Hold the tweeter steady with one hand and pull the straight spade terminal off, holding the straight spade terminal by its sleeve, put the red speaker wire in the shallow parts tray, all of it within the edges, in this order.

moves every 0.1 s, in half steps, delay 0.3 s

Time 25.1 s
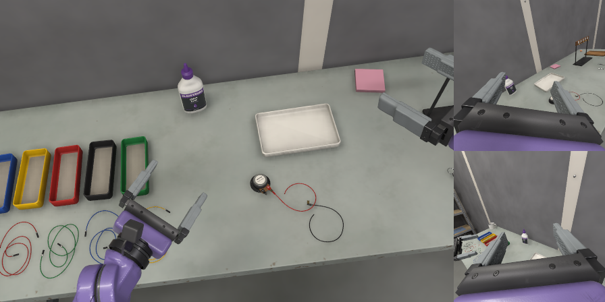C558 R554622353433507573573490568094e662639271 L465666338546507588579542455094e410687215

hold
R496506500 L502502502
R492518499496502498492 L505508507496502502497
R480542498493502495500 L514518514492504503500
R468570496487504492492 L523528523486506502496
R454598495483506490500 L534542534481506504500
R446620494479508487492 L543554543475508505495
R441632491477508487500 L550564550471510509500
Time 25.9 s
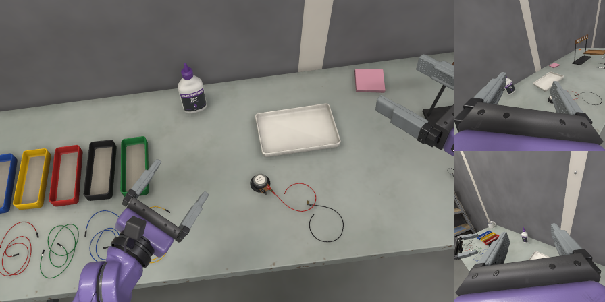C558 R552627353433511574573491567078e661638273 L467668340547510587578541453087e408684218

R439638491475508487492 L556570555467512508496
R437638488475508487500 L558574555465514510500
R437640488475508487492 L560574558465514510496
R437638488476508485500 L558576555465514510500
R437638488476508485492 L556576553465512508496
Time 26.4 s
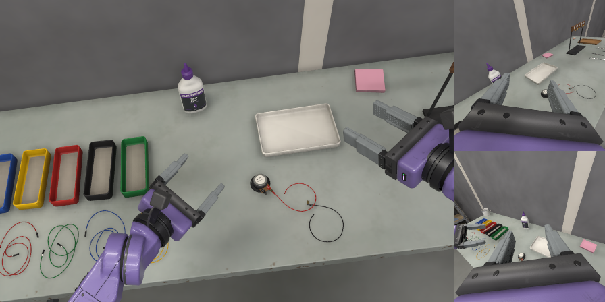C558 R541652351439527574576494564062e653634282 L477680349553529580573534440078e405666233

R439638489476508485500 L555580549465512508500
R439640489475508487492 L551582544465512508495
R440640493475508487500 L552584540465514508500
R444642499476508485492 L550586536465514508496
R447642506474508485500 L549588530467514508500
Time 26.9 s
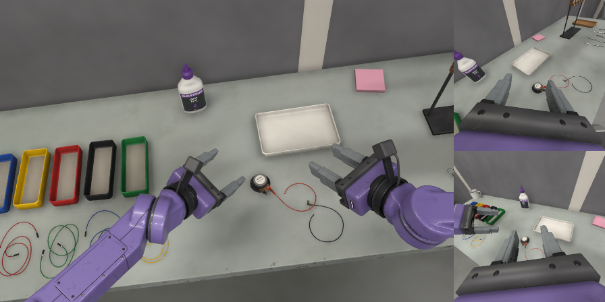C558 R529679349447545572579497561038e638632296 L487695360557550566565522427065e411650255

R450642514474508485494 L545590526467514508500
R457636521475508487500 L540584521469512506500
R465628526477508487500 L534576516473510507497
R473606525481506490500 L525560511479508506500
R481578520487504492500 L517544506485506504500
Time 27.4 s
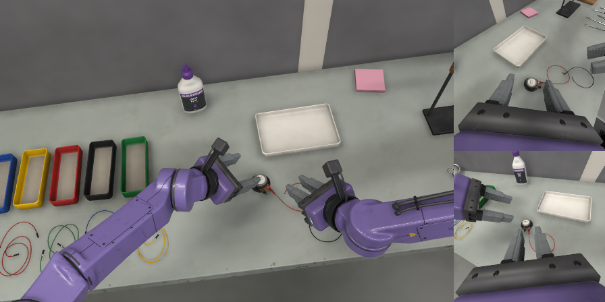C558 R518707351456562565583499556024e619638308 L496712366559566547557508418061e420651273

R488546513493502495500 L510526503
R495524507496500498497
R500508504498500500497 L502504500498500500500
R500502500498500500497
R500500500500500500500
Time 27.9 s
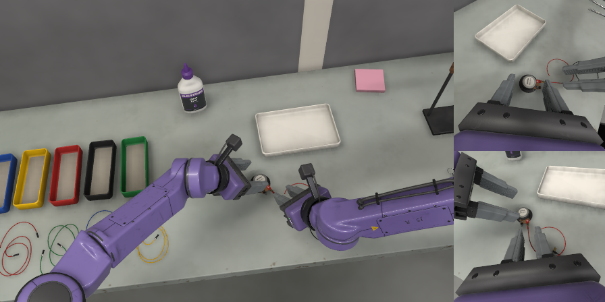C558 R514722355461569561584500554024e610645313 L500721367558572538554500416058e424654280

hold
hold
hold
R498504504 L506508501500500500497
R493510507500502500497 L514518504500502500492
R486518514 L519528508
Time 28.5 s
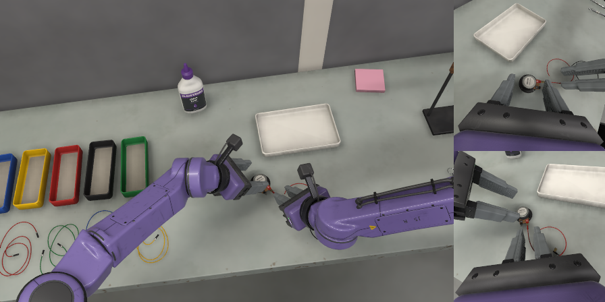C558 R514722355461570560584500554021e610645313 L500721367559572537554500416058e424654280

R482524518 L521534511500504500496
R480524518500502500500 L519534510
R484520514500502500500 L517528508
R489512509 L511518505
hold
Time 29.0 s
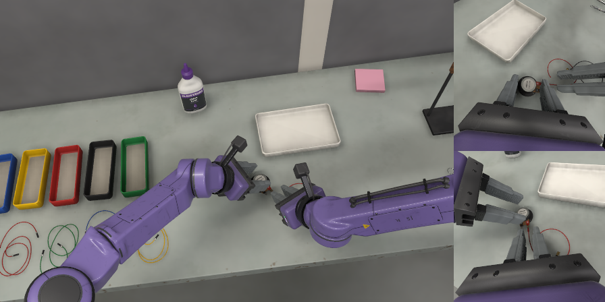C558 R512725358462570561585500553018e606648314 L503726369559572536552500415046e427657283

R498502502
L500502500500500500460
L500500500500500500460
L500500500500500500462
hold
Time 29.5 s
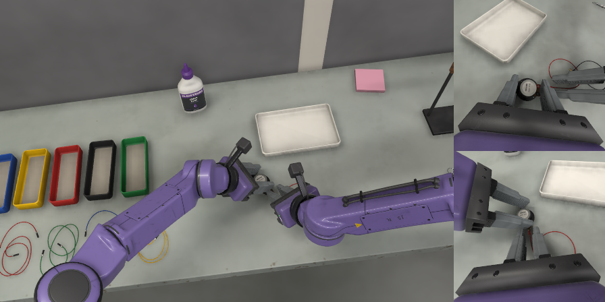C558 R510727359462570561585500553018e604649315 L504728370559572536552500415039e428658285

hold
L500504500
L500508500
L500512500
L500514500
L500516500
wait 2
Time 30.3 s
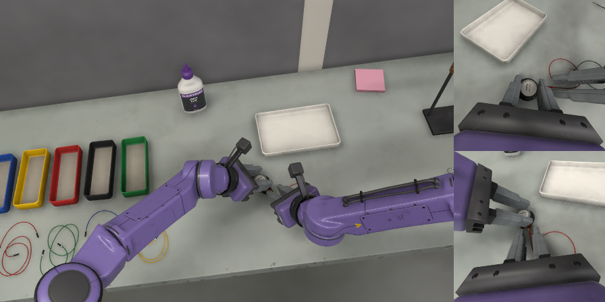C558 R510727359462570561585500553018e604649315 L504728370559572536552500415035e428659285

hold
hold
hold
R500502504
R499502506
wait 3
R497508506500502500497
R495512509500502500496
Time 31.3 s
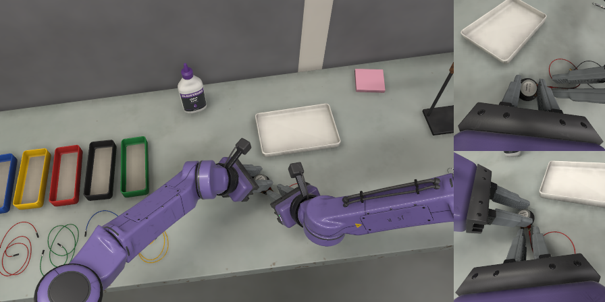C558 R510727359462570561585500553018e604649315 L504728370560571537552500415035e428659285

R495518511
R494518513498502500500
hold
hold
hold
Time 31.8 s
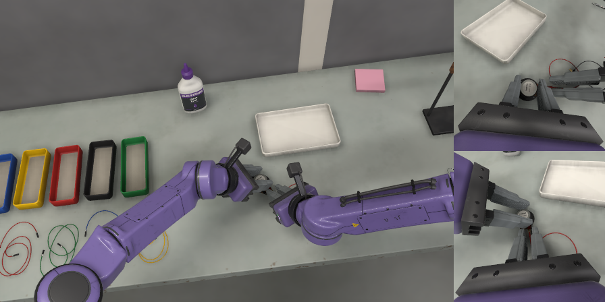C558 R510728360463569562586500552014e603650315 L504728370560571537552500415035e428659285

R500502502500500500486
hold
hold
hold
hold
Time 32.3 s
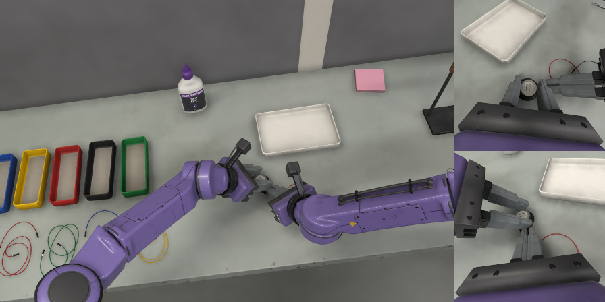C558 R509729361463570561586500551003e603651315 L504728370560571537552500415035e428659285

R502502500
R502500496500498500500
R505498495498486504500
R507498493495476507500
R507498493496488503500
R505498493500512496500
R503498492505534489500
R501498494508540487500
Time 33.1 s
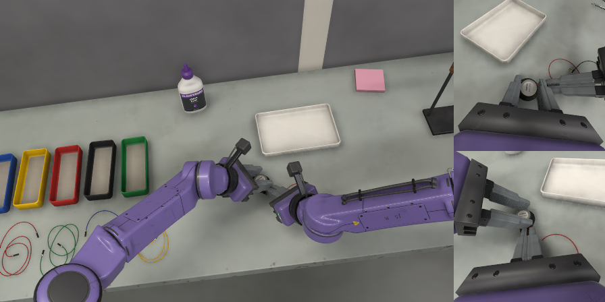C558 R510729360457569558582503557003e607653315 L505728369560571536552500415035e428659285

R501498494503518494500
R503498494498490504500
R504498497493468511500
R504498497490462513500
R505498495495482505500
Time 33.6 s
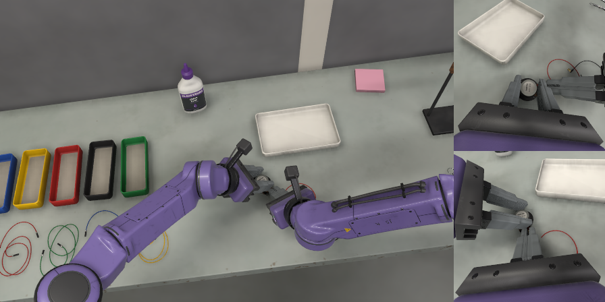C558 R510729360470569566590497544003e600651315 L505728369561571536551500414035e428659285

R503498494500510496500
R501498494505532489500
R501498492506540487500e428472495
R501498494503518492500
R503498494498490502500
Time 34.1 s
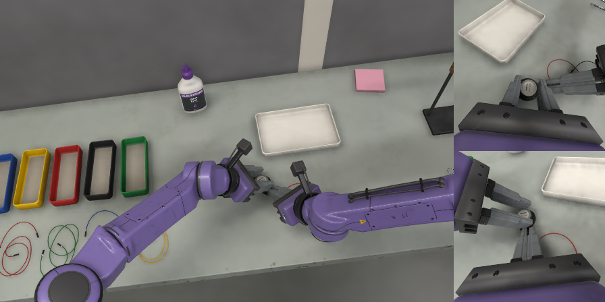C558 R510729360460569560584502554003e604652315 L505728369560571536551500414035e428659285

R504498497493466509500
R504498497490460513500
R505498495495482505500
R503498494500510496500
R501498492505534489500
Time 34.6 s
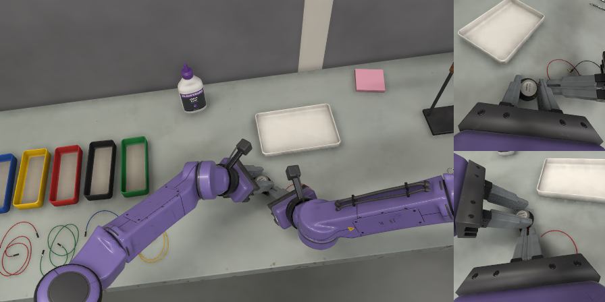C558 R510729360462570561585500553003e606652315 L505728369560571536552500414035e428659285

R501498492506540487500
R501498494503518494500
R503498494498490504500
R505498495493466511500
R507496495490460513500
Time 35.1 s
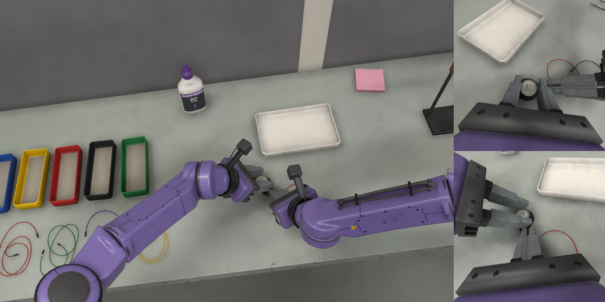C558 R510729359470570565589497545003e599650315 L505728369561571536551500414035e428659285

R505496495495482505500
R503496492500508496500
R503496492503518492500
R503496490
hold
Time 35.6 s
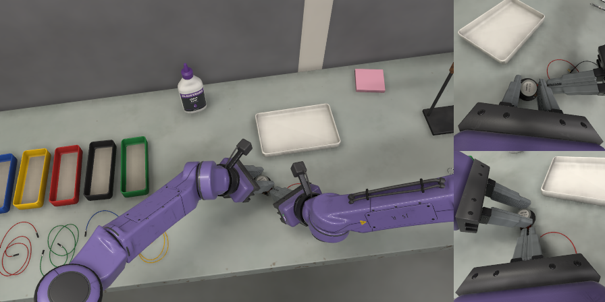C558 R511729359456569557582504558003e608652315 L505728369560571536552499414035e428659285

hold
hold
hold
hold
hold
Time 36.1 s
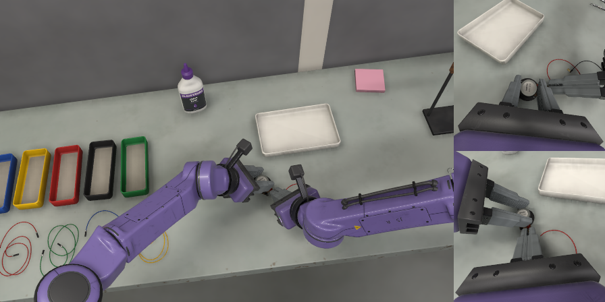C558 R511728358463570562586500551003e605651315 L505728369560571536552500414035e428659285

hold
hold
R498504504
hold
R498504504
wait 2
R502498496 L498510502
R509488491 L500504500
R515464490 L500502500
R521438492 L500500500500500502511
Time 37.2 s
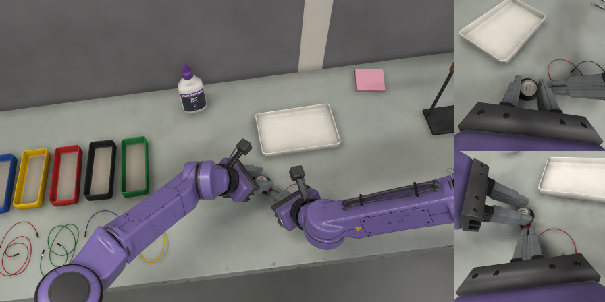C558 R511728358463570561586500551003e605651315 L505728369560571536552500414035e428659285

R529406495
R534384498
R538368501 L500494498
R537364507 L498492498
R532374532498498500500 L493482495
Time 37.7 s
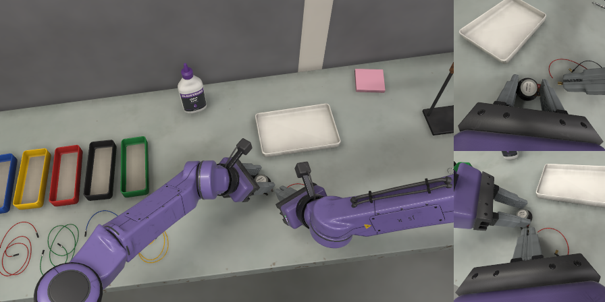C558 R515718356463570561586500551003e611643312 L505728369560572536552500415046e428658285

R525392561 L487470492500500500504
R510426598 L474446481
R497460623 L463424469e467458454
R488486637 L450408450
R485498643 L439400434
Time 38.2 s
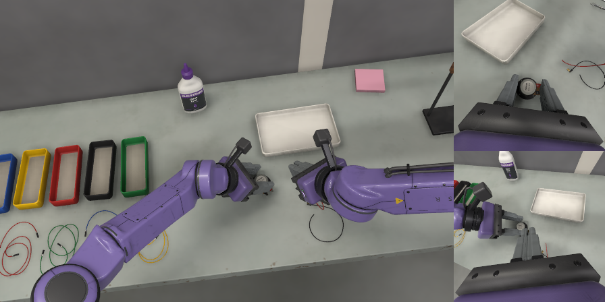C558 R521696360463570561586500552003e619634306 L504726369559572536552500415049e427657284

R485504645 L437404424498502500500
R485504645502498500500 L441410424
R483506639 L453430438
R485506627 L467450456
R490506600502500500500 L481472474
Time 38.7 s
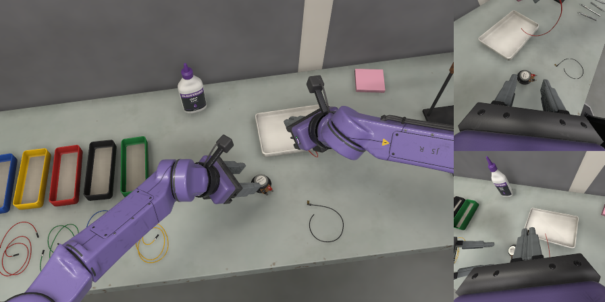C558 R519692388463571560585501552003e608642312 L493708358559572537552501415050e416649267

R493506572
R497504540
R500502520
hold
hold
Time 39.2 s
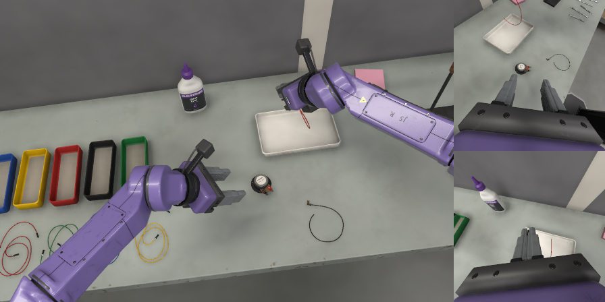C558 R516692408462571559585501553003e595651315 L488700351560572536552500414050e413649259

hold
hold
hold
hold
R500498496
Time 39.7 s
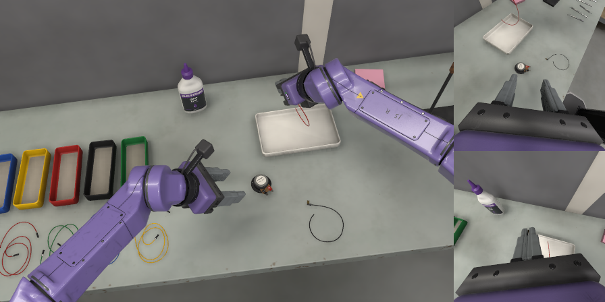C558 R516693411463571560585500553003e593652315 L488700351560572535551500414050e413649259

hold
R502498496
hold
hold
hold
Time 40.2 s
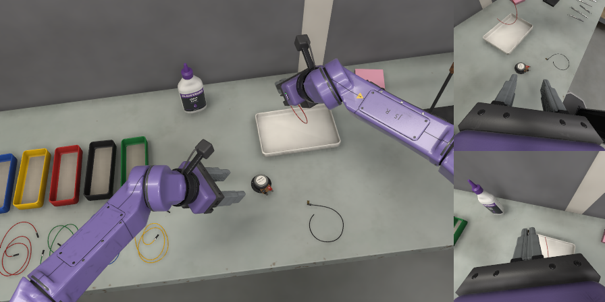C558 R516692410463571560585500553003e593652315 L488700351560572535551500414050e413649259

hold
hold
hold
hold
hold
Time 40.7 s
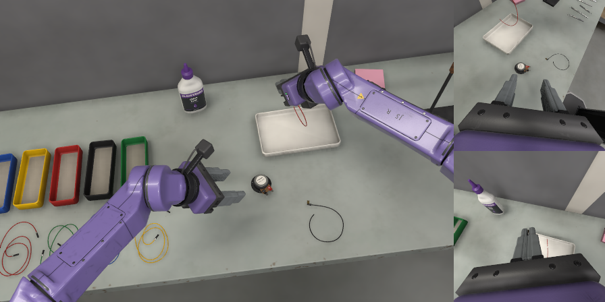C558 R516692410463571560585500553003e593652315 L488700351560572535551500414050e413649259

hold
hold
hold
R500512500
R500528500
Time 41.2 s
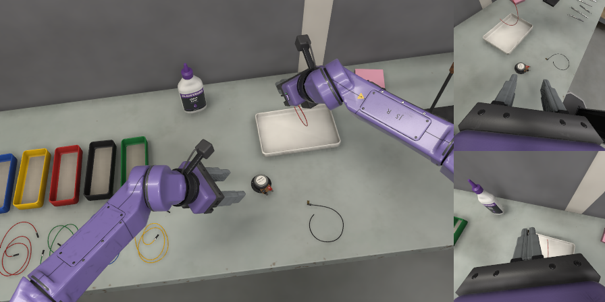C558 R516692410463571560585500553003e593652315 L488700351560572535551500414050e413649259

R500556500502500502500
R500580500506500503500
R500602500506500503500
R500610498507500505500
R500612498507500505500
R500608498
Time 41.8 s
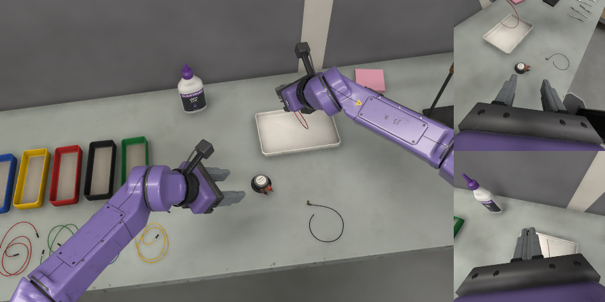C558 R516701410462570561585500553003e595656316 L488700351560572535551500414050e413649259

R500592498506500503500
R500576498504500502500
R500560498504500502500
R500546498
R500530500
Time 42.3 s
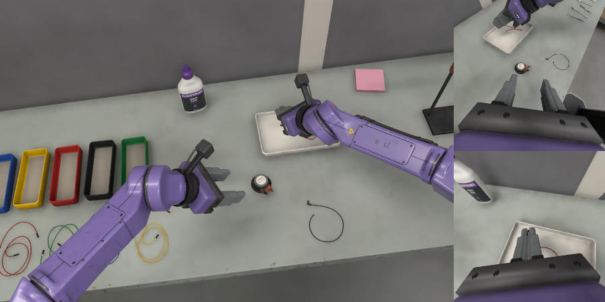C558 R516721410461566564585500552003e595666317 L488700351560572535551500414050e413649259

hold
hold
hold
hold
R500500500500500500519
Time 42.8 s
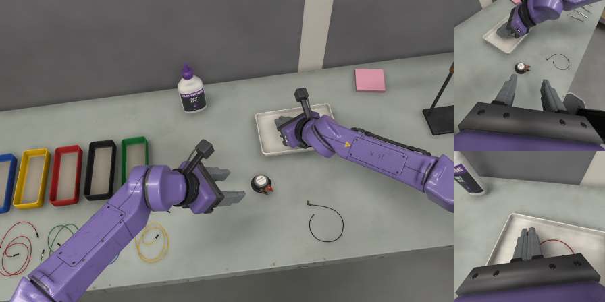C558 R516729410460565565585500552003e594669317 L488700351560572535551500414050e413649259

hold
hold
hold
R500492498
R502482496
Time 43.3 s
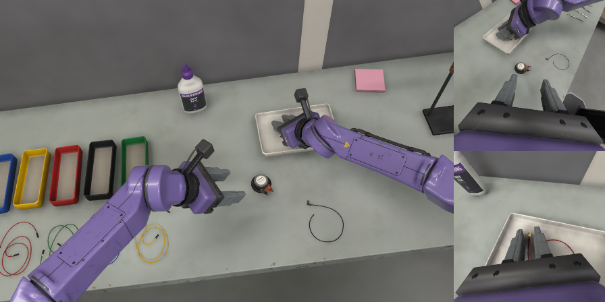C558 R516729410460565565585500552022e594669317 L488700351560572535551500414050e413649259

R507460491502500500505
R512432481
R518412464500500500509
R531402441
R540406416500500500505
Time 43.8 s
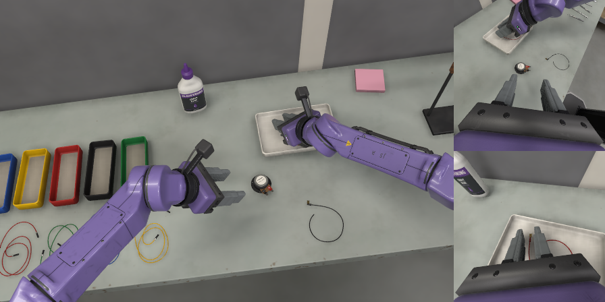C558 R517724409460564565585500553027e597665317 L488700351560572535551500414050e413649259

R548416399
R551426393500500500503
R551434395
R543446410
R530460431
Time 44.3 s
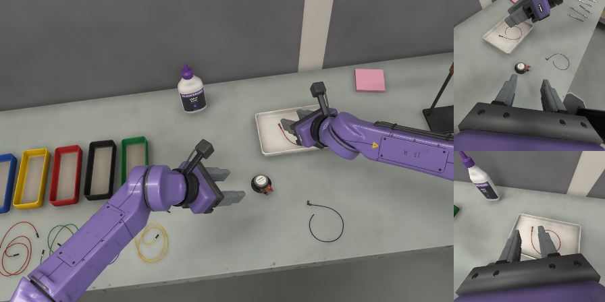C558 R524707394460564566585499552039e614650313 L488700351560572535551500414050e413649259

R519476456e531472480
R511488477
hold
hold
hold
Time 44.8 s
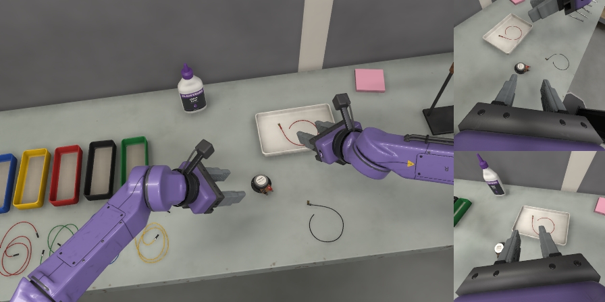C558 R530699382460564566585500552039e625642308 L488699351560572535551500414050e413649259

hold
hold
hold
hold
hold
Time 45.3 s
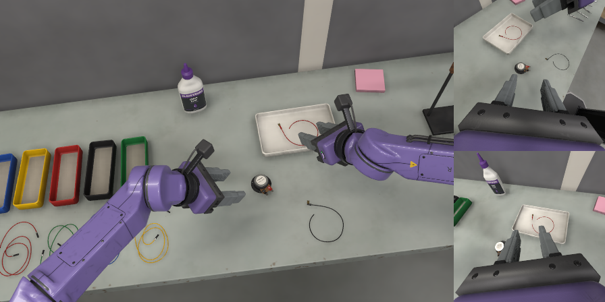C558 R531699381460564565585500552039e625642308 L488700351560572535551500414050e413649259

hold
hold
hold
hold
hold
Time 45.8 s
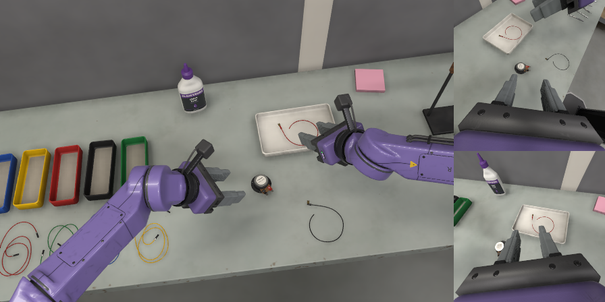C558 R531699381460564565585500552039e625642308 L488700351560572535551500414050e413649259

done
